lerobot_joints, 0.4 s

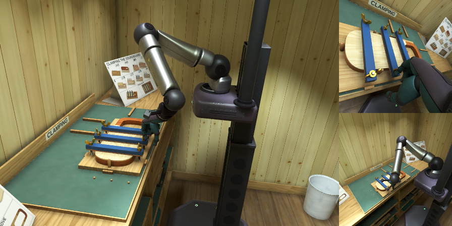R joints -13 68 65 118 -91 94 165, 309 266 107, 0 0 -100, 78 -63 0, 29, tips 15 16 124, 15 77 125, 7 43 74, -10 41 66, -21 40 59. Torso joints 833. Base. Camera 117 1185 647, 12 -91 -41, -99 -15 5
{"j1.pos": -13.4, "j2.pos": 68.4, "j3.pos": 64.9, "j4.pos": 118.1, "j5.pos": -91.2, "j6.pos": 94.0, "j7.pos": 165.4, "grip.pos": 30, "thumb_x.pos": 15.3, "thumb_y.pos": 16.1, "thumb_z.pos": 124.2, "index_x.pos": 14.7, "index_y.pos": 77.3, "index_z.pos": 125.3, "middle_x.pos": 6.5, "middle_y.pos": 43.3, "middle_z.pos": 74.0, "ring_x.pos": -9.6, "ring_y.pos": 40.5, "ring_z.pos": 66.3, "little_x.pos": -21.1, "little_y.pos": 39.6, "little_z.pos": 59.3, "t1.pos": 833.4, "forward.pos": 0.0, "left.pos": 0.0, "turn_left.pos": 0.0}

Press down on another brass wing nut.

{"j1.pos": -12.3, "j2.pos": 68.3, "j3.pos": 64.4, "j4.pos": 116.6, "j5.pos": -92.0, "j6.pos": 93.3, "j7.pos": 163.1, "grip.pos": 30, "thumb_x.pos": 15.3, "thumb_y.pos": 16.2, "thumb_z.pos": 124.3, "index_x.pos": 14.7, "index_y.pos": 76.8, "index_z.pos": 125.4, "middle_x.pos": 6.5, "middle_y.pos": 43.8, "middle_z.pos": 73.2, "ring_x.pos": -9.6, "ring_y.pos": 40.2, "ring_z.pos": 66.1, "little_x.pos": -21.8, "little_y.pos": 39.5, "little_z.pos": 58.7, "t1.pos": 833.5, "forward.pos": -0.1, "left.pos": 0.0, "turn_left.pos": 0.0}
